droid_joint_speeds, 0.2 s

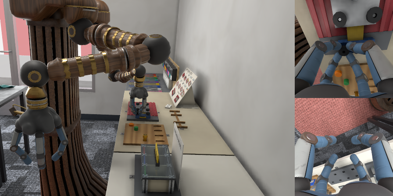R joints 37 87 103 122 100 81 0, 48 -721 198, 0 0 -100, 94 34 0, 60, tips 0 -40 179, 40 0 179, 0 40 179, -40 0 179. L joints 78 40 -122 138 -145 110 104, 368 147 59, 0 1 -100, 77 63 1, 25, tips 0 22 180, 22 0 180, 0 -22 180, -22 1 180. Torso joints 463. Base. Camera 349 -1459 644, 5 96 -29, 100 -3 5

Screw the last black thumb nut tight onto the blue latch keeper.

[0.00, 0.00, 0.01, 0.00, 0.01, 0.00, 0.00, 0.69, 0.000, 0.000, 0.000, 0.000, 0.000, 0.000, 0.000, 0.000, 0.000, 0.000, 0.000, 0.000, -0.38, 0.45, 0.04, -0.01, 0.34, -0.36, -1.43, 0.96, 0.000, -0.055, -0.018, -0.038, 0.005, -0.026, 0.002, 0.068, -0.026, 0.036, -0.002, -0.025, 0.003, 0.000, 0.000, 0.00]
